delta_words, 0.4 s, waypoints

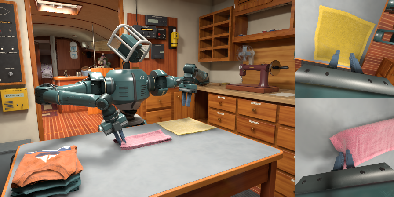R -126 349 902, 31 94 15, 84 -34 42, 9. L 223 233 1200, -12 99 -5, -46 -1 89, 32. Base. Camera 1165, 0 16 99, 100 2 0

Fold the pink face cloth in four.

R right 4 up 4 away 3 tipnear 1 tipleft 1 close 1 L near 1 B500500500
